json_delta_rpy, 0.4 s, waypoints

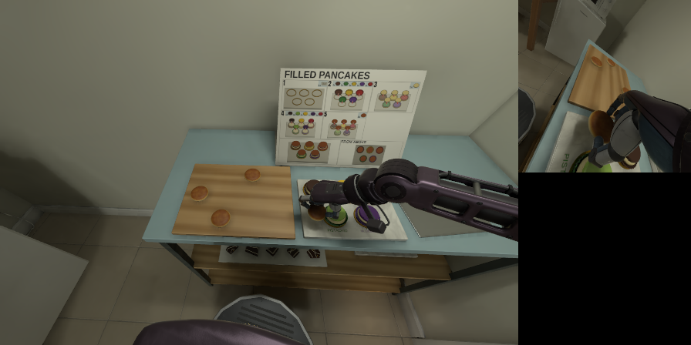R 393 -59 57, 0 1 -100, 15 99 1, 25, tips 14 14 91, 13 66 91, 5 38 53, -8 36 47, -18 35 43. Base. Camera 124 19 508, 61 18 -77, 28 -96 0

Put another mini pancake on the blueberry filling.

{"arm": {"position": {"x": 31.5, "y": -90.8, "z": -0.7}, "rotation": {"roll": -0.3, "pitch": -0.1, "yaw": 3.2}, "grip": 0.13, "thumb": {"thumb_x": 0.3, "thumb_y": 4.5, "thumb_z": -0.8}, "index": {"index_x": -0.1, "index_y": -4.0, "index_z": -0.8}, "ring": {"ring_x": -0.1, "ring_y": 0.1, "ring_z": -0.1}, "little": {"little_x": 0.4, "little_y": 0.3, "little_z": 0.5}}, "base": {"forward": 0.0, "left": -0.2, "turn_left": 0.0}}
